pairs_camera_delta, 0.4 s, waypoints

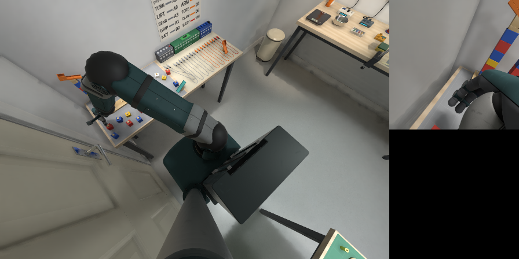R -554 -51 781, -24 57 78, -72 -65 25, 46, tips 15 16 125, 21 77 125, 4 77 126. Base. Camera 1583, 0 -36 -93

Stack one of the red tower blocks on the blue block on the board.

position x=-2 y=+15 z=+28 rotation rx=+0.0 ry=-0.2 rz=-0.5 grip=-9 thumb thumb_x=+0 thumb_y=+4 thumb_z=+0 index index_x=+0 index_y=-2 index_z=+0 middle middle_x=+0 middle_y=-3 middle_z=-1 | base forward=+0 left=+0 turn_left=+0.0
